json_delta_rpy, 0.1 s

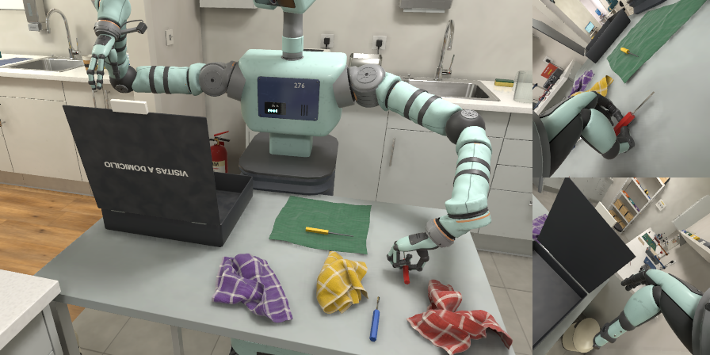R 349 -438 367, 0 0 -100, 100 0 0, 81, tips 13 -10 103, 18 89 104, 3 90 105. L 503 344 6, 0 0 -100, 0 100 0, 4, tips 15 -27 90, 16 -49 91, 6 -37 55. Base. Camera 1305 180 598, -88 -18 -43, -20 98 1

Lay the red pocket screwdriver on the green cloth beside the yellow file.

{"left": {"position": {"x": -0.1, "y": 0.3, "z": 3.4}, "grip": 0.00}}
